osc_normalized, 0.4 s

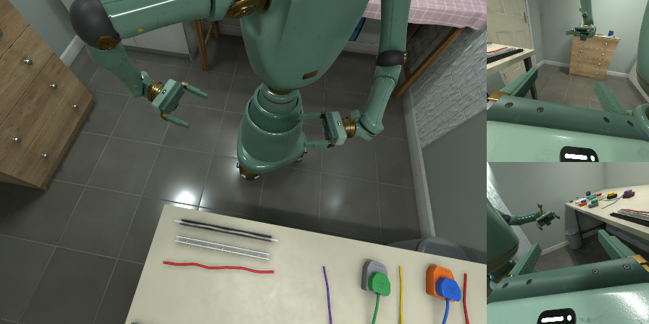R 139 -422 927, 75 65 -7, 65 -76 -5, 110. L 321 -108 873, -38 -92 -7, -91 39 -14, 110. Camera 606 -473 1515, -37 18 -91, 41 91 1

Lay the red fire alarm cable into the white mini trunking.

[0.002, -0.001, -0.224, 0.000, 0.000, 0.000, -1.00, -0.002, -0.001, -0.223, 0.000, 0.000, 0.000, -1.00]
